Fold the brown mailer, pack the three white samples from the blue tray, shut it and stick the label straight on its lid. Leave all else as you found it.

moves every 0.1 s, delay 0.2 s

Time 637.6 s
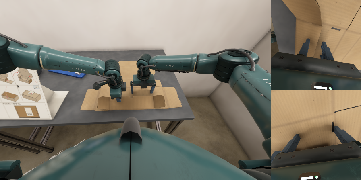C549 R511620347499600501600501503109e576546313 L478615332499599513496487599037e413530306 E498550

L501479476504500500500
L500479472500500500500
L499477472495500500500
L496476476493503499500
L493477483493508498500
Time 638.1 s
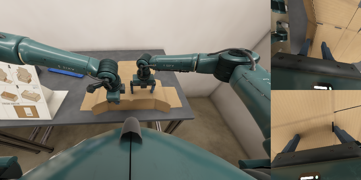C549 R511619346499600500600501503109e576546312 L479603320499599516496484599037e410521302 E498550

L491485489496513498500
L491495493499516497500
L492504494502517497500e482501489
L492506495503518497500
L492506495504518497500
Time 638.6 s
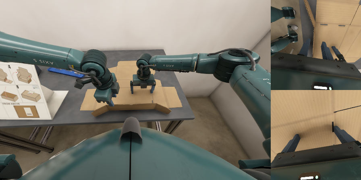C549 R511619346499600500600501503109e576546312 L475597314507599511518488598037e400519296 E498550

L491506495504518496500
L491506495503518496500
L492506495503518497500
L493505495504518497500
L492505495504518496500
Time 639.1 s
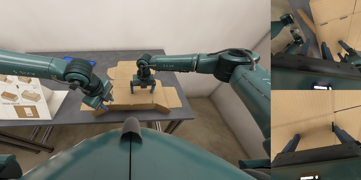C549 R511619346499600500600501503109e576546312 L470599310517598514548479585037e391523289 E498550

L491505495503518496500
L492506495503518497500e486504484
L492506495504518497500
L492505495504518497500
L492505494504518496500
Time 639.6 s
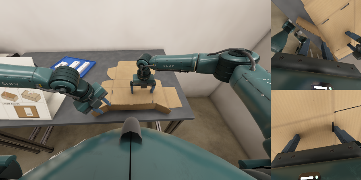C549 R511619346499600500600501503109e576546312 L466602307528595514571470564037e382526280 E498550

L492505494503518496500
L492505494503518497500
L491505494504518497500
L492505494504518496500
L491505494504519496500
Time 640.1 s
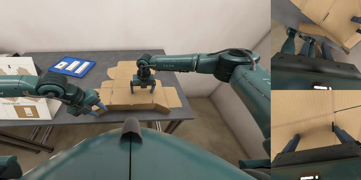C549 R511619346499600500600501503109e576546312 L462604303538592509585461536037e375530270 E498550

L492505494503519497500e494502487
L492506493503518497500
L493504495503514497500
L496503498
L499501501500502500500
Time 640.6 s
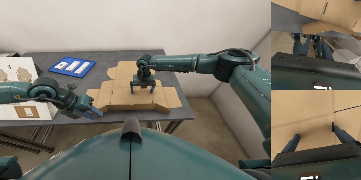C549 R511620346499600500600501503109e576546312 L458606299546589502589454505037e371533262 E498550

hold
hold
L500501502500500500500
L500504503500500500464
L499519510500500497500
L497533520500500495500
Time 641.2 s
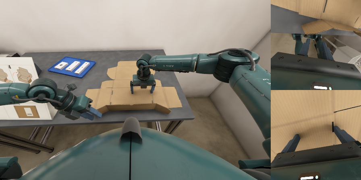C549 R511620346499600500600501503109e576546312 L458606299546589502589454503037e371533262 E498550

L493530530500500496500
L491517538
L496505544e512500524
L505500545e518496531
L519498540
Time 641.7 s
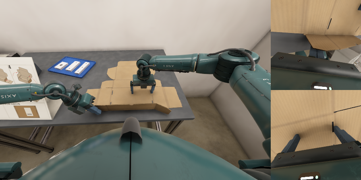C549 R511620346499600500600501503109e576546312 L455617312550586502586450503000e374537268 E498550

L530498532500500502500
L538499518500499507500
L542501504500499511500
L540502488499500514500
L532503478499500514500
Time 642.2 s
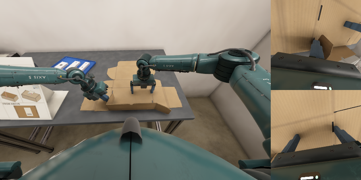C549 R511619346499600500600501503109e576546312 L468617327544590501590456503000e386535286 E498550

L518502484500500509500
L506501495e510492506
Le503496501
L500501501
hold
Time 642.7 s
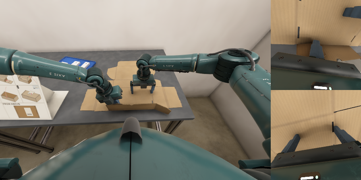C549 R511620346499600500600501503109e576546312 L479617321530595501595470503000e401527298 E498550

hold
hold
L497501503
L484500514500500493500
L469499523500500487500
L457496517500500485500
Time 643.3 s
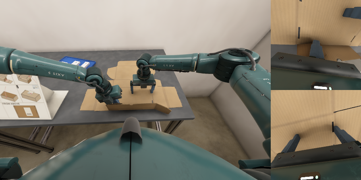C549 R511619346499600500600501503109e576546312 L478616321531595501595469503000e401527298 E498550

L454493505500500489500
L456492506500500498500
L460493515500500508500e492490489
L465494526499500515500
L469496532499500518500
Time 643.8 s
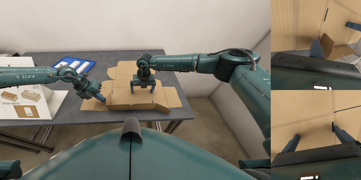C549 R511619346499600501600501503109e576546312 L455613329543590502590457503000e382532281 E498550

L475499542499500519500
L481501549499500518500
L486502553499500516500
L489505552499500515500
L493517543500500512500e540509530
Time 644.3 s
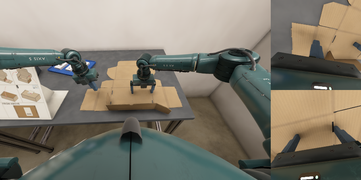C549 R511619346499600500600501503109e576546312 L442612350514599500599486504000e395528294 E498550

L498528530500500509500
L499529517
L500522507
L500511502
hold
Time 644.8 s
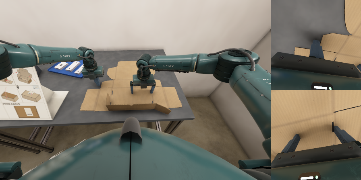C549 R511620346499600500600501503109e576546312 L440622363500600499600500504000e409535303 E498550

hold
L503503502500500500500
L505501503
L509501504
L509501503
hold
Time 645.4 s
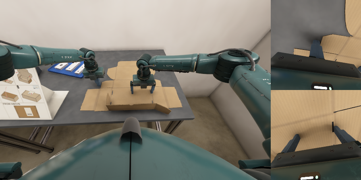C549 R511620346499600500600501503109e576546312 L441622363500600500600500504000e409535304 E498550

L506500502
L508491501500500498500
L510481501500500495500
L514477502500501489500
L516479502501501484500
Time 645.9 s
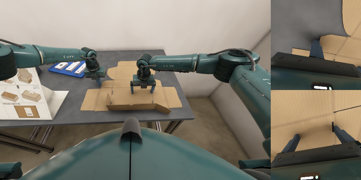C549 R511620346499600500600501503109e576546312 L443619363500600500600500504000e409533304 E498550

L519483502501500480500
L521486502501500479500
L524489502501501480500
L527492502500501483500
L531498502500500488500e504506503
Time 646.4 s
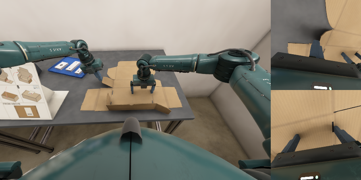C549 R511620347499600501600501503109e576546313 L449608364528596501596472504000e401534299 E498550

L534505502500500494500e511502507
L535514503499500501500
L533514503499500507500
L530515502500500512500
L527518502500500515500
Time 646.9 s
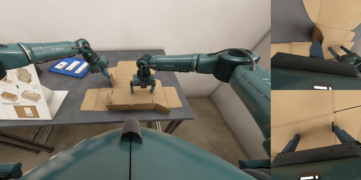C549 R511619346499600500600501503109e576546312 L465608364539592501592461504000e408535303 E498550

L521522503499500516500
L515523502499500515500
L508516501499500510500
hold
hold
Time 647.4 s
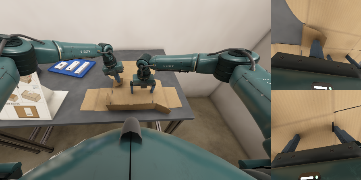C549 R511619346499600500600501503109e576546312 L476617365514599500599486504000e426535310 E498550

L500501502
L500502502500500500500
hold
hold
L499500501
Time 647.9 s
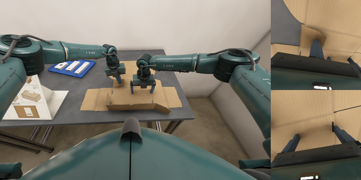C549 R511619346499600500600501503109e576546312 L476617365512599500599488504000e426535310 E498550

L495492501500500497500
L489483501500500495500
L483480501500500496500
L479483500
L474486500
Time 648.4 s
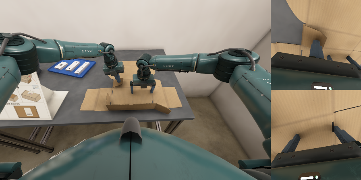C549 R511619346499600500600501503109e576546312 L473613365517599501599483504000e420532308 E498550

R501511499 L469490500
R502497500 L471496497499500505500e487489493
R506482502 L478500492500500511500
R517474509 L489502480503500513500
R528477515 L496503468507499511500
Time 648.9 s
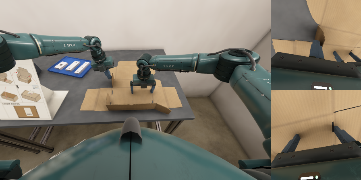C549 R511619346500600500600500503110e576545312 L460607364515599500599485504000e412529304 E498550

R534486518 L501506459511499507500e479484486
R533491518 L505506459512500503500e477490485
R522495512 L505504472508500501500
hold
hold
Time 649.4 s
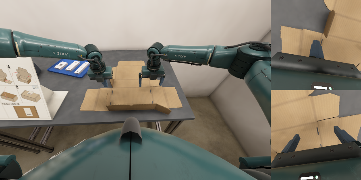C549 R526609354500600500600500504110e586540309 L459609346500599516600500503000e404520298 E498550

L500501500
hold
hold
hold
hold
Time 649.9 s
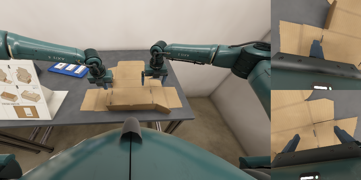C549 R527609354500600500600500504110e586540309 L459609345499599517600500504000e404520298 E498550

R500500500
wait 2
R518502508500500500460 L506504498502500500540
R536503515500500500460 L511508496504500500540
R547504518500500500460 L514510495505500500540
R545504518500500500462 L513509496504500500540
R545504518 L508506497503500500540
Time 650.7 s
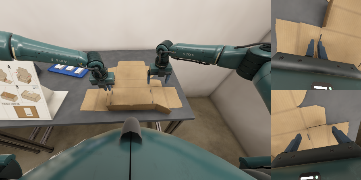C549 R536610358500600500600500504093e589540308 L462611344499598521600500504017e405520299 E498550

R543506517 L503502499501500500540
R531517512 L501500500500500500540
R517527507 L500501499500500500540
R506527503 L500508489500500500540
R501518501 L501515480500500500540e490516498
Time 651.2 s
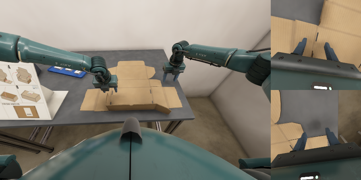C549 R556617366500600500600500504059e596544304 L465613342499597524600500504066e407521300 E498550

R499509500 L501516483500500500535
L500515493
L500512500
L500512500
L500512500
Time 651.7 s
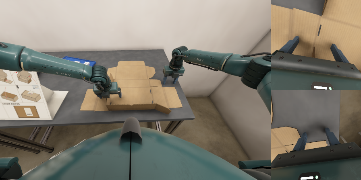C549 R557620367499600500600501504059e595546305 L465619337499597524600500504107e406526301 E498550

L500515500
hold
L499516500
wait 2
R495504501
R491502502 L500515500
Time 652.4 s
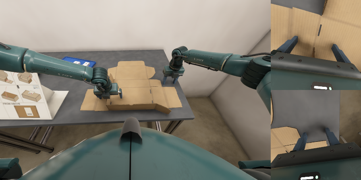C549 R557620367499600501600501504059e595546305 L465620337499597525600500504110e406527302 E498550

R487502502
R488502501
R491502501
R494500501
R493493501499500502500
